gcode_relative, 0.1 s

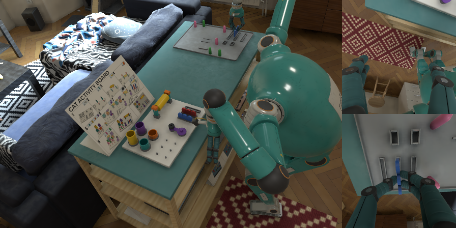R 323 -642 867, 0 0 -100, 97 -22 0, 2, tips 0 -10 145, 12 9 147, -12 10 146. L 241 378 1007, 0 0 -100, 0 -100 0, 126, tips 0 75 145, 12 -74 147, -12 -74 147. Base. Camera 75 1052 1923, 30 -62 -72, -94 -29 -14

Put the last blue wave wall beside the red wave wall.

T1 G91 G1 X8.0 Y11.8 Z12.6 A0.0 B0.0 C1.8 S0.0
